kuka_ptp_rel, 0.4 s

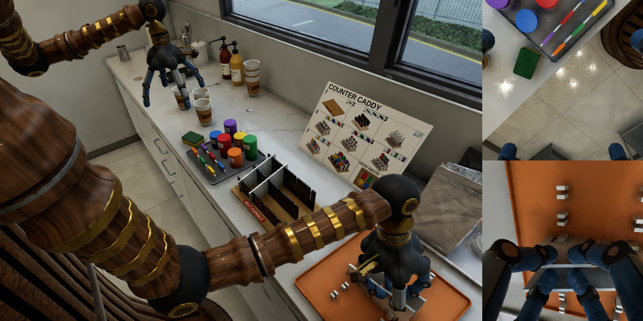R joints -29 7 43 94 -19 -95 -61, 573 -399 957, 0 -26 -97, 71 68 -18, 25, tips 0 -22 179, 22 0 178, 0 23 179, -22 0 179. L joints -80 -54 82 127 57 -105 115, 442 465 1182, 0 0 -100, 0 -100 0, 195, tips 0 110 179, 110 0 179, 0 -110 179, -110 0 179. Torso joints 668. Base. Camera 174 -486 1641, 36 67 -65, 84 -54 -9

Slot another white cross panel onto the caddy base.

R: PTP_REL {A1 0.15, A2 0.01, A3 -0.08, A4 -1.08, A5 -0.03, A6 0.96, A7 0.19}
R: GRIP(25.2)
